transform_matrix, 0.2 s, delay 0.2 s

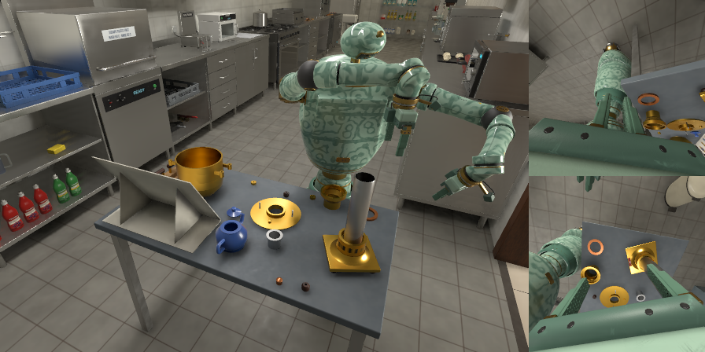R 486 77 367, 1 -1 -100, 100 4 1, 102. L 433 299 147, -43 -27 -86, 54 -84 -1, 21. Base. Camera 1390 -265 788, -85 -6 -52, -7 100 0
right matrix: -0.035 0.999 0.011 0.486 0.999 0.035 -0.012 0.077 -0.012 0.010 -1.000 0.367; gripper: 0.102
left matrix: 0.725 0.540 -0.429 0.433 0.469 -0.842 -0.267 0.299 -0.505 -0.008 -0.863 0.147; gripper: 0.021
base: 0.000 0.000 0.000

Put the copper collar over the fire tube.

right matrix: 0.420 0.904 -0.081 0.428 0.888 -0.428 -0.169 0.109 -0.188 -0.001 -0.982 0.301
left matrix: 0.725 0.540 -0.428 0.433 0.469 -0.842 -0.267 0.299 -0.504 -0.008 -0.863 0.147
